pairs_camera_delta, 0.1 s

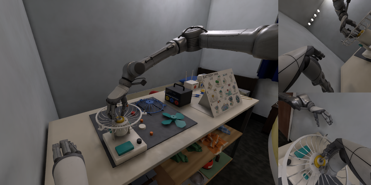R -100 113 617, 0 92 39, -70 28 -66, 32, tips 15 27 134, 26 75 135, 7 74 135, -11 43 71. L -212 221 380, -59 33 74, 25 94 -23, 104, tips 9 10 133, 25 -112 135, 7 -113 135, -11 -113 131. Base. Camera 507, -1 -92 -39

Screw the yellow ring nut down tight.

R: position x=+0 y=-2 z=-2 rotation rx=+0.1 ry=+0.0 rz=+0.0 grip=-1 thumb thumb_x=+0 thumb_y=-1 thumb_z=+0 index index_x=+0 index_y=+1 index_z=+0 middle middle_x=+0 middle_y=+0 middle_z=+0 ring ring_x=+0 ring_y=+0 ring_z=+0 | L: position x=+0 y=+0 z=+0 rotation rx=+0.0 ry=+0.0 rz=+0.0 middle middle_x=+0 middle_y=+0 middle_z=+0 | base forward=+0 left=+0 turn_left=+0.0
